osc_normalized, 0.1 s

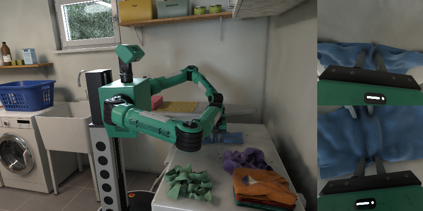R 551 6 16, 1 28 -96, 100 -3 0, 26. L 556 126 16, 0 -26 -97, 100 -2 0, 27. Base. Camera 508 -1177 551, -22 94 -26, 98 21 -6

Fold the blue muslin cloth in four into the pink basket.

[-0.004, -0.001, 0.000, -0.005, -0.007, 0.001, 0.65, 0.005, 0.002, 0.000, 0.005, 0.006, -0.012, 0.64, 0.000, 0.000, 0.000]
